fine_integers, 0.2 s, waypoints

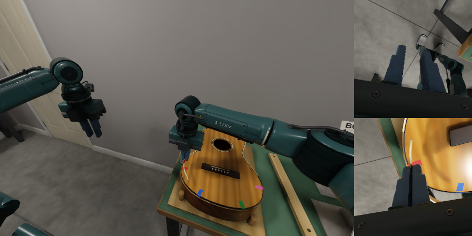R 450 103 156, 0 0 -100, -4 -100 0, 2. L 369 410 257, 0 -1 -100, 22 -97 1, 22. Base. Camera 114 26 560, 79 26 -56, 31 -95 0
45036,10283,15556,-31380,669,-7,192,36889,40961,25672,31148,3545,-74,2211,0,0,0

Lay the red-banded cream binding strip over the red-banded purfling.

45234,12134,13757,-31383,777,-61,11,36886,41029,25637,31139,3544,-78,2211,0,-8,0
